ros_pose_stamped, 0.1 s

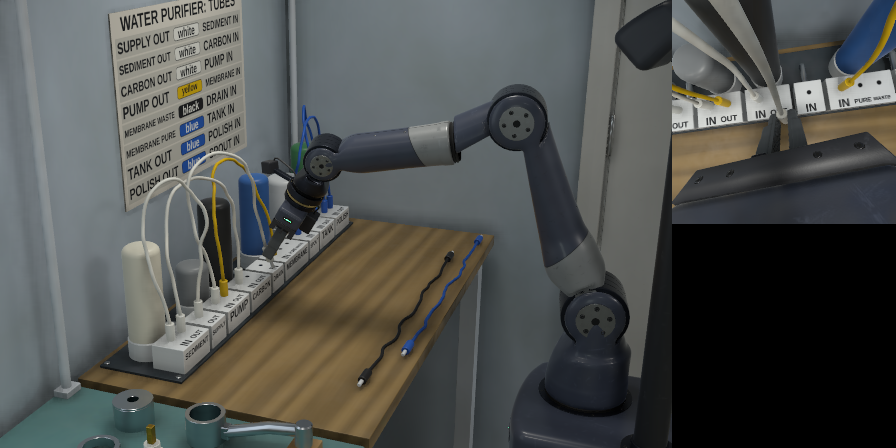R 645 77 910, 51 -3 -86, 13 -98 11, 13. Base. Camera -53 1498 1526, 35 -87 -34, -93 -37 0
pose: {position: {x: 0.6454, y: 0.0768, z: 0.9096}, orientation: {x: 0.961, y: 0.080, z: 0.263, w: 0.037}}
gripper: {position: 0.0134}
base: {forward: 0.0000, left: 0.0000, turn_left: 0.000}

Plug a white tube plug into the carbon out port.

pose: {position: {x: 0.6727, y: 0.0863, z: 0.9025}, orientation: {x: 0.935, y: 0.022, z: 0.353, w: 0.011}}
gripper: {position: 0.0000}
base: {forward: -0.0001, left: 0.0001, turn_left: 0.000}
